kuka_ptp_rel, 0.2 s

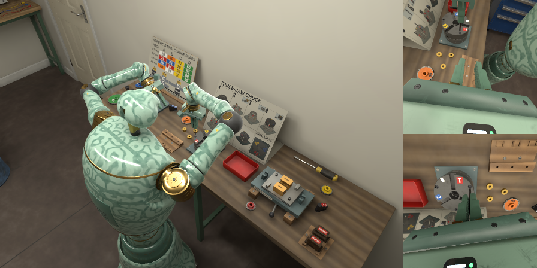R joints 119 3 -100 88 -101 99 -141, 446 52 168, -1 0 -100, -23 97 1, 5. L joints 70 76 -43 121 153 -92 -18, 397 230 231, 0 -71 -70, -100 0 0, 22. Torso joints 273. Base. Camera -298 -771 1212, 49 51 -71, 70 -72 -3

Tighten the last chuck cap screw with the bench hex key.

R: PTP_REL {A1 -0.76, A2 -0.02, A3 -0.36, A4 0.35, A5 -0.46, A6 -0.74, A7 0.67}
R: GRIP(0.4)
